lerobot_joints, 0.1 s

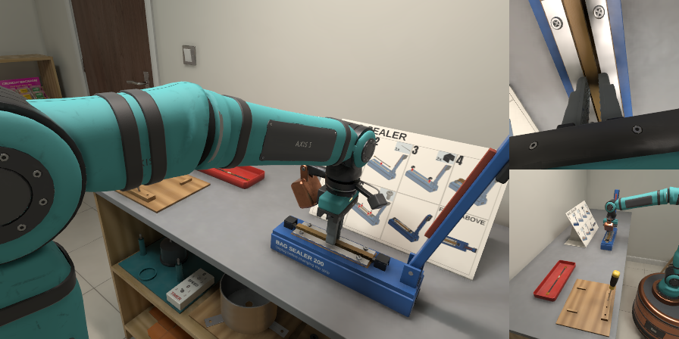R joints 26 -2 108 0 74 -99, 570 -248 82, 0 0 -100, -96 29 0, 13. Base. Camera -42 -281 518, 85 32 -42, 36 -93 2
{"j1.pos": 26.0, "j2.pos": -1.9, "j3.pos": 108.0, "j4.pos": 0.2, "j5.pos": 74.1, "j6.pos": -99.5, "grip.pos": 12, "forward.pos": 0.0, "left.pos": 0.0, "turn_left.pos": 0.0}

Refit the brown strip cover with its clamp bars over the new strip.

{"j1.pos": 26.0, "j2.pos": -1.9, "j3.pos": 108.1, "j4.pos": 0.2, "j5.pos": 73.9, "j6.pos": -99.5, "grip.pos": 0, "forward.pos": 0.0, "left.pos": 0.0, "turn_left.pos": 0.0}
